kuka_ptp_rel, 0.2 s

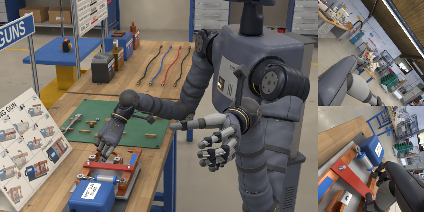R joints 7 21 -14 119 30 -75 -43, 495 -168 91, 36 -20 -91, 49 87 0, 25, tips 16 19 107, 16 75 108, 6 44 74, -10 40 66, -21 39 59. L joints 20 21 31 141 -6 -74 94, 462 489 501, 100 8 4, 8 -99 -11, 96, tips 15 12 123, 21 -106 124, 4 -106 125, -13 -107 122, -28 -104 102. Torso joints 774. Base. Camera 737 1124 872, -30 -86 -41, -95 33 -1

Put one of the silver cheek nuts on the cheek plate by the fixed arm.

R: PTP_REL {A1 -0.19, A2 -0.54, A3 0.49, A4 0.02, A5 -0.13, A6 -0.29, A7 -0.58}
R: GRIP(25.6)
L: PTP_REL {A1 0.03, A2 0.00, A3 -0.06, A4 0.07, A5 -0.05, A6 -0.08, A7 0.00}
